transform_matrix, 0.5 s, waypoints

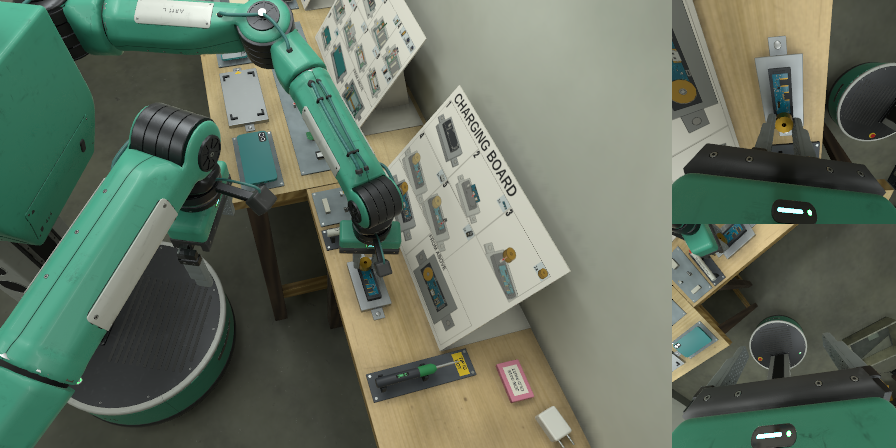R 480 -145 296, 0 0 -100, 0 -100 0, 110. L 701 -8 43, -1 0 -100, -99 -13 1, 25. Base. Camera 689 -462 876, -6 54 -84, 99 13 2
right matrix: 1.000 -0.001 -0.002 0.480 -0.001 -1.000 0.000 -0.145 -0.002 0.000 -1.000 0.296; gripper: 0.110
left matrix: 0.125 -0.992 -0.010 0.701 -0.992 -0.125 -0.001 -0.008 0.000 0.010 -1.000 0.043; gripper: 0.025
base: 0.000 0.000 0.000

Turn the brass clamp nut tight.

right matrix: 1.000 -0.001 -0.001 0.481 -0.001 -1.000 -0.001 -0.145 -0.001 0.001 -1.000 0.296
left matrix: -0.692 -0.722 -0.010 0.701 -0.722 0.692 -0.011 -0.008 0.015 0.000 -1.000 0.043; gripper: 0.000
